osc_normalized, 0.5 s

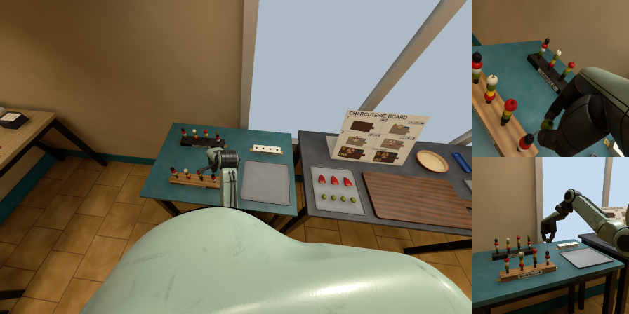R 552 -63 184, 0 14 -99, 100 -2 0, 5, tips 20 39 148, 22 73 150, 8 54 76, -14 52 68. Base. Camera 97 -24 927, 53 -19 -83, -34 -94 0

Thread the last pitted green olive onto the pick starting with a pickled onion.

[-0.021, 0.038, -0.028, 0.000, 0.000, 0.000, 1.00, 0.000, 0.000, 0.000, 0.000, 0.000, 0.000, 0.000, 0.000, 0.000, 0.000, 0.000, 0.000, 0.000, 0.000, 0.000]
